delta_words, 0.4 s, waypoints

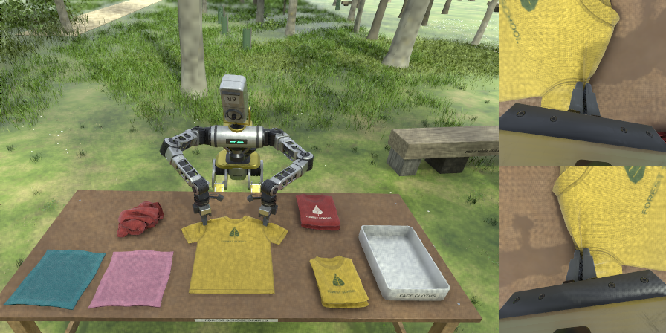R -192 1027 1089, 3 100 0, 41 -2 -91, 3. L 100 1027 1091, -3 100 0, 38 1 92, 3. Base. Camera 1803, 1 54 84, 100 -2 0

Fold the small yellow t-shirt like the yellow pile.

R left 2 up 78 away 21 tipaway 1 cw 10 tipright 5 close 1 L right 1 up 77 away 21 tipaway 1 ccw 9 tipleft 5 close 1 B500500500
